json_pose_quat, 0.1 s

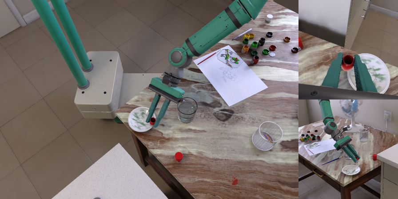R 61 -523 70, -38 -63 -67, -86 51 1, 26. Camera 137 -945 944, -9 51 -85, 100 6 -7
{"arm": {"position": [0.061, -0.523, 0.070], "rotation": [0.353, 0.453, -0.795, 0.197], "gripper": 0.026}}

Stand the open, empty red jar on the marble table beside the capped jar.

{"arm": {"position": [0.105, -0.549, 0.075], "rotation": [0.364, 0.399, -0.823, 0.174], "gripper": 0.022}}
